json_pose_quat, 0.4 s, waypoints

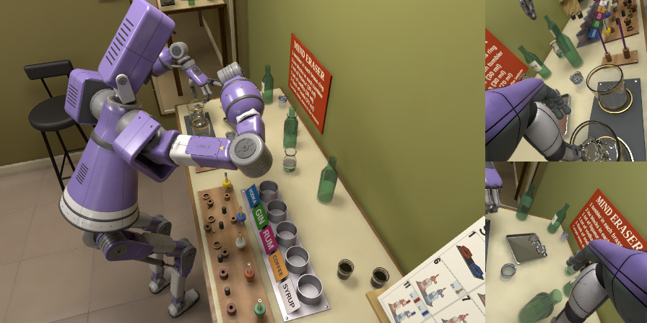R 429 -200 270, 1 0 -100, 94 33 1, 96, tips 15 -12 123, 21 106 124, 4 107 125, -13 107 122. L 486 151 150, 0 0 -100, -16 99 0, 52, tips 15 -13 125, 23 -80 125, 6 -81 126, -10 -40 66. Base. Camera -255 -922 956, 49 54 -69, 71 -70 -4
{"right": {"position": [0.429, -0.200, 0.270], "rotation": [0.003, 0.577, 0.817, 0.001], "gripper": 0.096, "thumb": [0.015, -0.012, 0.123], "index": [0.021, 0.106, 0.124], "middle": [0.004, 0.107, 0.125], "ring": [-0.013, 0.107, 0.122]}, "left": {"position": [0.486, 0.151, 0.150], "rotation": [0.000, 0.082, -0.997, -0.002], "gripper": 0.052, "thumb": [0.015, -0.013, 0.125], "index": [0.023, -0.080, 0.125], "middle": [0.006, -0.081, 0.126], "ring": [-0.010, -0.040, 0.066]}, "base": [0.000, 0.000, 0.000]}

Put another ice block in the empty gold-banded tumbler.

{"right": {"thumb": [0.015, -0.012, 0.124]}, "left": {"position": [0.576, 0.056, 0.158], "rotation": [-0.001, 0.312, -0.950, -0.003], "gripper": 0.053, "ring": [-0.010, -0.040, 0.065]}}
